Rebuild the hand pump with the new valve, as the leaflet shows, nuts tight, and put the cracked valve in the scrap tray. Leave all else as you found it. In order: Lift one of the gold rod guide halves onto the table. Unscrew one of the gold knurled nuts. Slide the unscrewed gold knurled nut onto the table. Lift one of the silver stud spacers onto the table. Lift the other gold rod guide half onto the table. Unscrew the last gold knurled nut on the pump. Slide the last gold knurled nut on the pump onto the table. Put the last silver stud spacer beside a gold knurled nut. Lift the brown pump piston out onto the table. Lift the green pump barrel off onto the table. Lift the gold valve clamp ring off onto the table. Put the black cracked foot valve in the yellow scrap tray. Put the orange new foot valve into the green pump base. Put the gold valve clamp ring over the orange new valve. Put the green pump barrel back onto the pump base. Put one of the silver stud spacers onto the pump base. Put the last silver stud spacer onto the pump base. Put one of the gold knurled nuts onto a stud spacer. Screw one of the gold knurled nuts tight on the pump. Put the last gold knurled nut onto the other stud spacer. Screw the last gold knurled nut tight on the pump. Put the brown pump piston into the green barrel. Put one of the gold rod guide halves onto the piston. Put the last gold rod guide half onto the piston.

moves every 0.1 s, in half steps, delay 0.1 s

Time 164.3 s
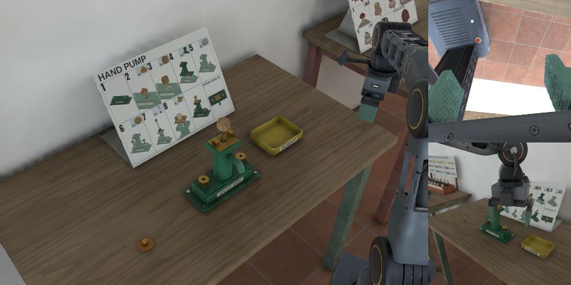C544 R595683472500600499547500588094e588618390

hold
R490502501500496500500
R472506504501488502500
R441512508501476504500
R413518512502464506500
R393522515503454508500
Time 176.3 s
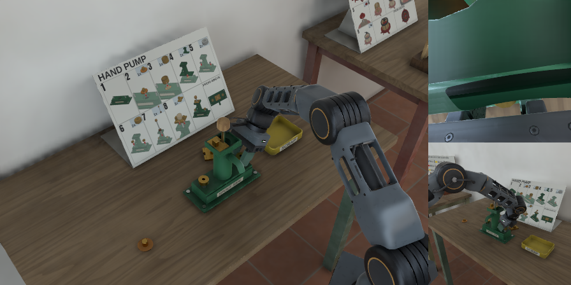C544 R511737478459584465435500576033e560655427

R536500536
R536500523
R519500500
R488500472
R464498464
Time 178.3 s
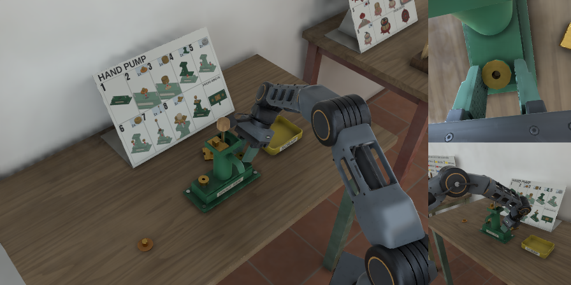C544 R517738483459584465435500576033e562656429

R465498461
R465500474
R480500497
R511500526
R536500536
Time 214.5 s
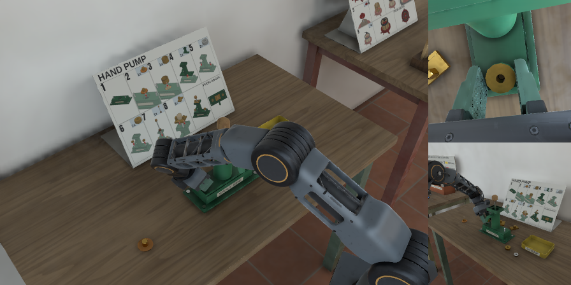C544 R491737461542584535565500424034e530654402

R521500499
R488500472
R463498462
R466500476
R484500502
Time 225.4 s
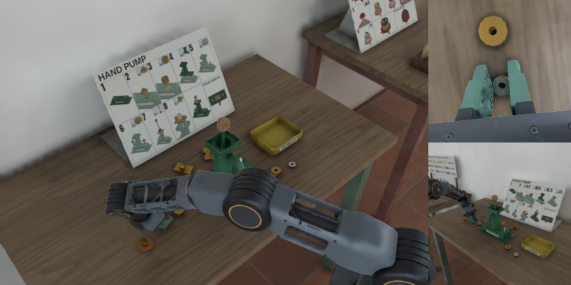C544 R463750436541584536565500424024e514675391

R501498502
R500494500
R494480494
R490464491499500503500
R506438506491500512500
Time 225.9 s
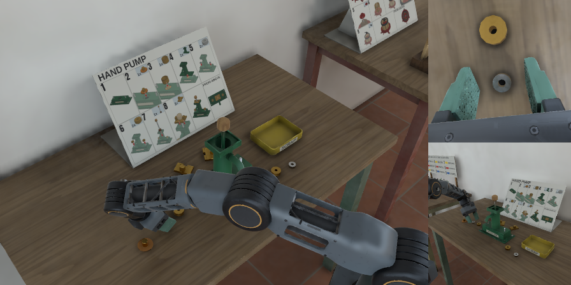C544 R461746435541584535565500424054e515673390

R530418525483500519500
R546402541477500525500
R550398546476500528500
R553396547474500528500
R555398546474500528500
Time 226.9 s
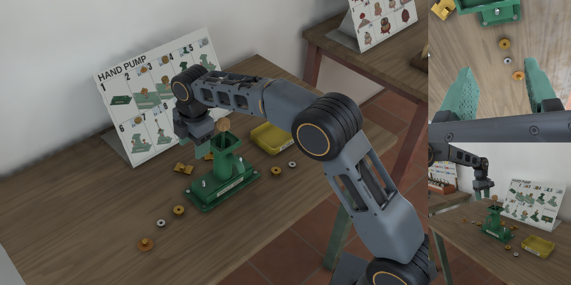C544 R486696456495600495565500424054e549634400

R562432554475502530500
R555464546478500523500
R540488535486500515500
R519502517494500506500
hold
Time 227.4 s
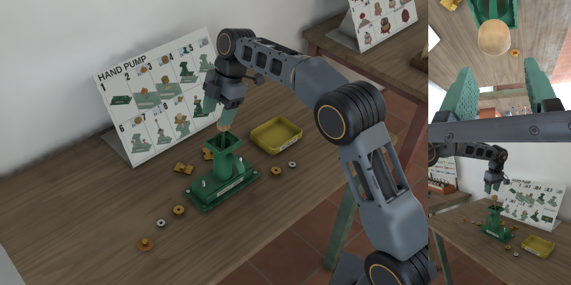C544 R498686466477595480565500424054e557633406

hold
hold
hold
R503510503
R506520504
R506528506
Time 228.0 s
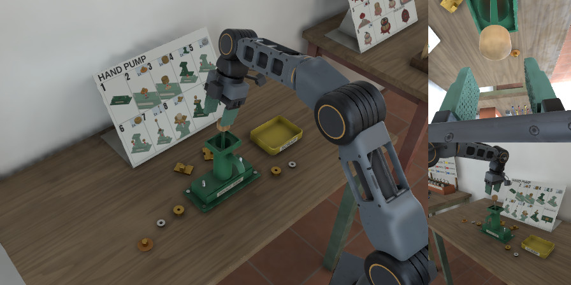C544 R499688467477595480565500424054e557634407

R506528506
R508528506
R508526506
R506526506
R506524504
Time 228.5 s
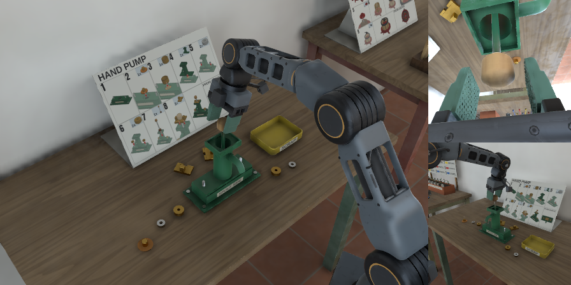C544 R501696469477595480565500424054e557635408

R505514502
hold
R500500500
hold
R500500500498500501460
R500500500498500501460
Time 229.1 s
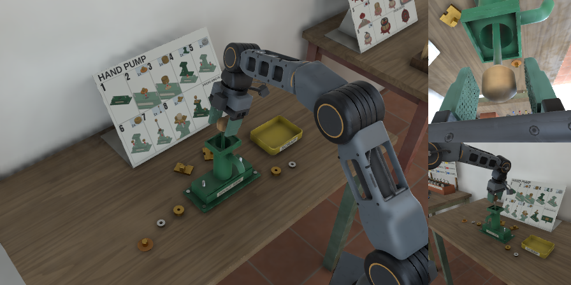C544 R501698469477595480565500424054e557635409

R500500500500500500460
hold
R500500500
R500500500500500500460
R500500500500500500464
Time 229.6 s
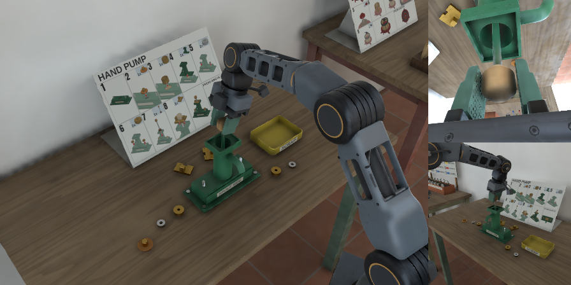C544 R501698469477595480565500424033e557635409

hold
R500498500
R500484500
R500466500
R500446500
R499434503
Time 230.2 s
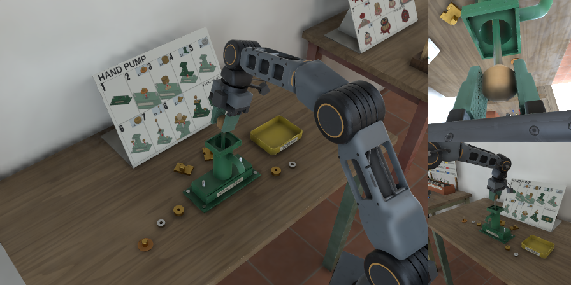C544 R501693469477595480565500424033e558634408

R499430503
R500432500
R500432500
R500432500
R500432500
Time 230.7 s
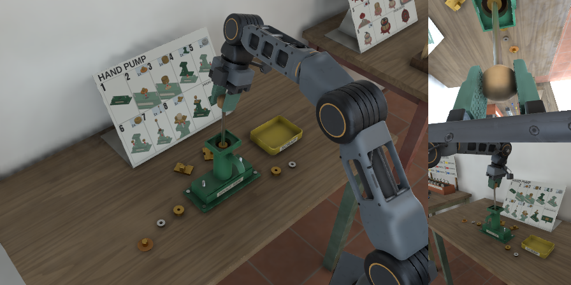C544 R501676469477595480565500424033e558634408

R497436492
R493454462
R488476430
R487498409
R488516407
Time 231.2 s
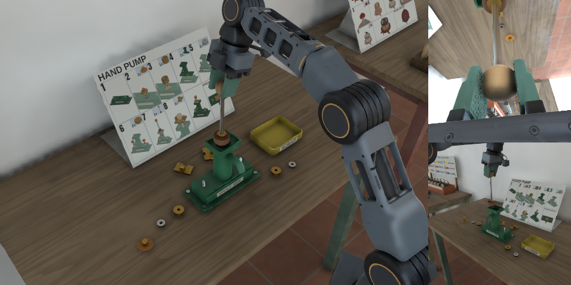C544 R499664459477595480565500424033e560627399

R489536415
R490550423
R491564433
R493572443
R493578451
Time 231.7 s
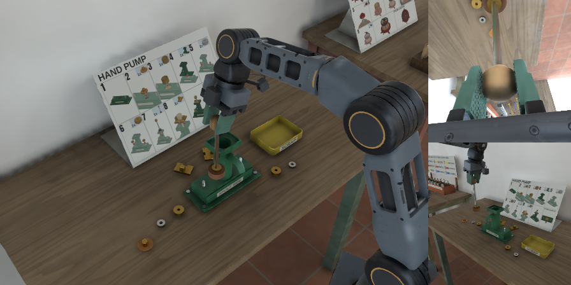C544 R497677439477595480565500424033e565620386

R495582455
R495582457
R495582457
R494584460
R496578465
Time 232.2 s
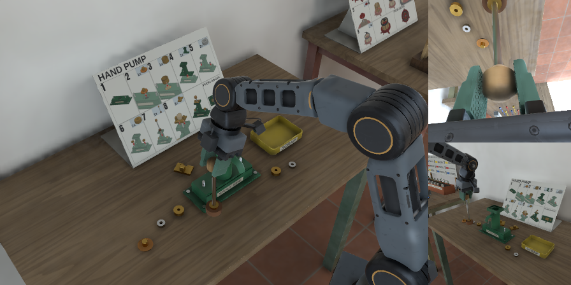C544 R495699427477595480565500424033e563620384

R499562479
R501544491
R499528498
R500516500
R500508500
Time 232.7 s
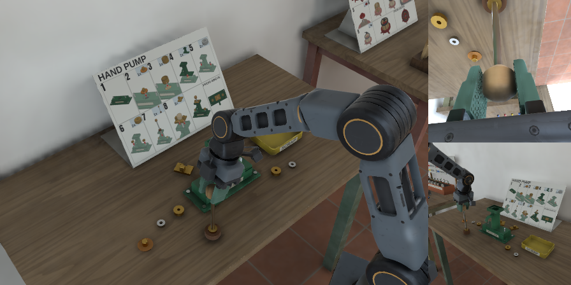C544 R494712424477595480565500424033e560622386

hold
hold
R500500500500502500540
R500500500500502500540
R500498500500500500540
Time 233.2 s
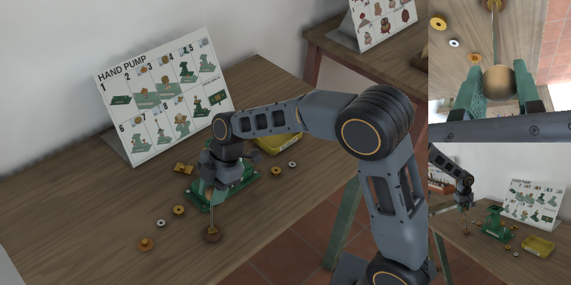C544 R494713424476595480565500424033e560622386

R500498500500500500540
R500498500500500500540
R500494500500500500533
R497480497
R494464496
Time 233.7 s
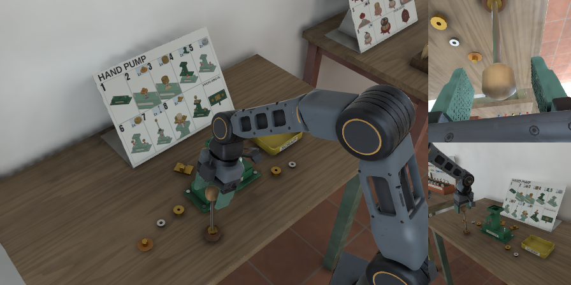C544 R494711423476595480565500424073e561621385

R493450498502500499500
R493444511503500497500
R502458552507500491500
R511480598512500485500
R519502625515500482500
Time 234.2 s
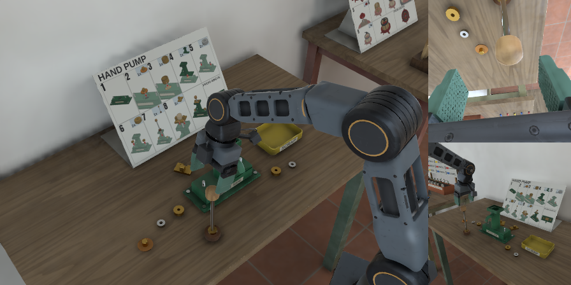C544 R494700433482597485565500424082e561622387

R520514629517500481500
R519524625517500481500
R517530619515500482500
R514528593512500485500
R509518561509500490500
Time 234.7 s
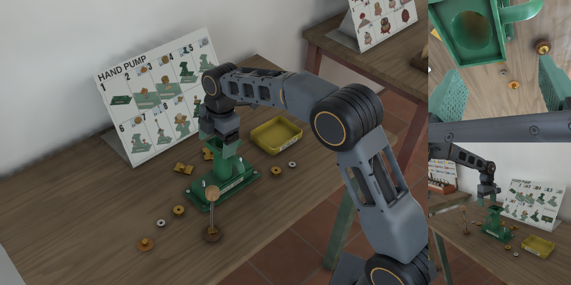C544 R499705463498600497565499424082e552633403

R504508530
R501504510
hold
hold
R503510503
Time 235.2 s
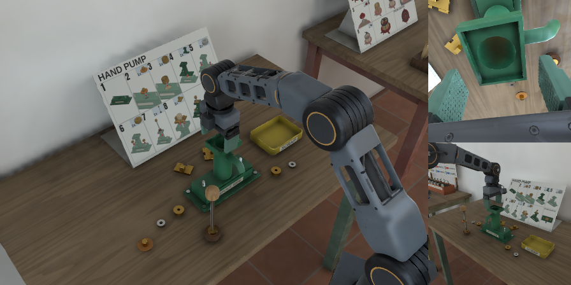C544 R499706467500600500565500424082e552635405

R506520506
R509526507
R509526507
R509526507
R509522507
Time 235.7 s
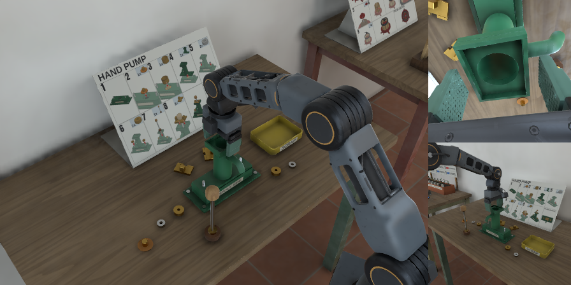C544 R501713469500600499565500424082e551636407

R506514504
hold
R500500500502500499500
hold
hold
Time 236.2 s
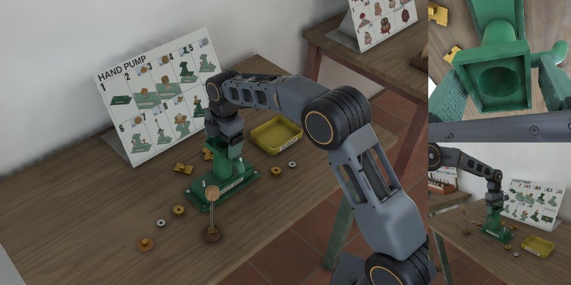C544 R502714470500600500565500424082e552637407

R500500500500500500460
R500500500500500500460
R500500500500500500460
hold
R500500500500500500460
R500500500500500500460
R500500500500500500490
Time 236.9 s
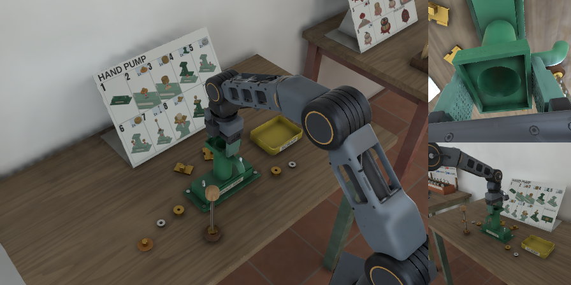C544 R502714470500600500565500424062e551637407

R500500500500500500490
R500498500500500500490
R500488500
R500476500
R500462500
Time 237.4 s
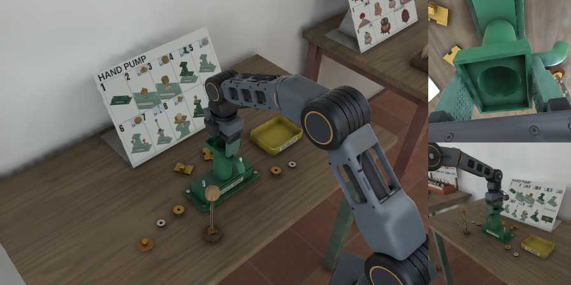C544 R502713470501600500565499424062e552637407

R501452497
R511446488
R523452475
R544466450
R556488436
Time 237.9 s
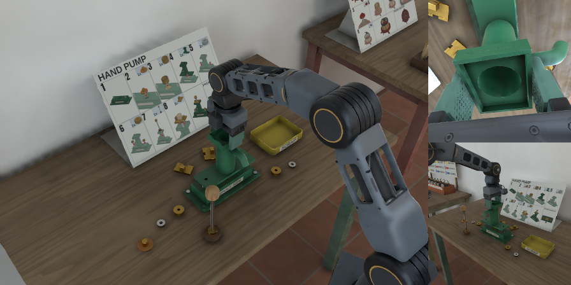C544 R506705465500600501565501424062e556630401

R558512431
R556530436
R545550448
R535562460497498499500
R521556476
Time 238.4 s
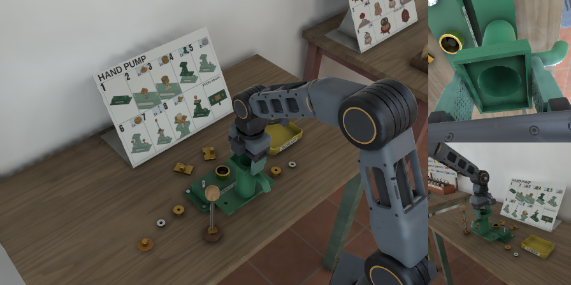C544 R519717450500600501565501424062e563623393

R509538490
R503522497
R501510497
R502500499
hold
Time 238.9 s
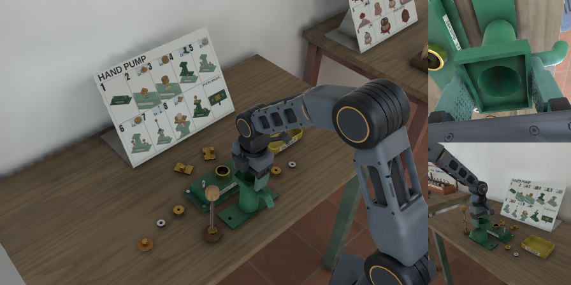C544 R520725449500600500566500424062e561625395

R502494499
hold
R500502500500500500514
hold
R500500500
hold
R501498497
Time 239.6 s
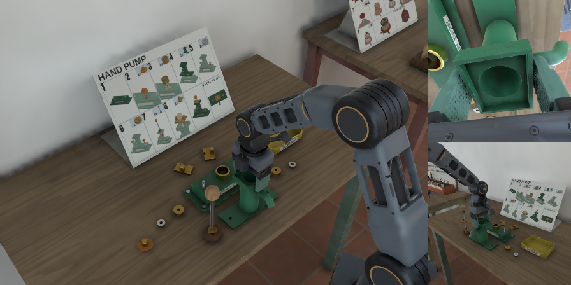C544 R520724449500600500566500424076e561625395

hold
R499496498
R497482497
R490468497
R479456507
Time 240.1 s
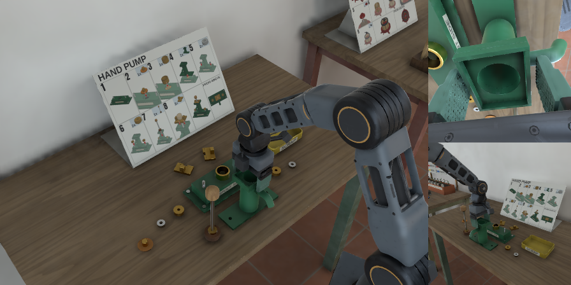C544 R520722449500600500566500424076e562624394

R464454523
R443462550
R427480570
R427516575
R440554564
